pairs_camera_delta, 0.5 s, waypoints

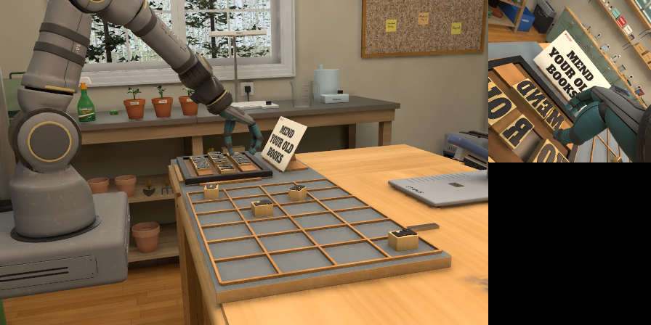R -5 -30 1080, 2 98 22, 96 -8 25, 37, tips 12 14 104, 18 64 106, 4 64 105. Base. Camera 297, -4 -97 -23

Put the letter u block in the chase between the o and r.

position x=-22 y=+5 z=-59 rotation rx=-0.8 ry=-22.9 rz=-5.3 grip=+1 thumb thumb_x=+0 thumb_y=+0 thumb_z=+0 index index_x=+0 index_y=-1 index_z=+0 middle middle_x=+0 middle_y=-1 middle_z=+0 | base forward=+0 left=+0 turn_left=+0.0
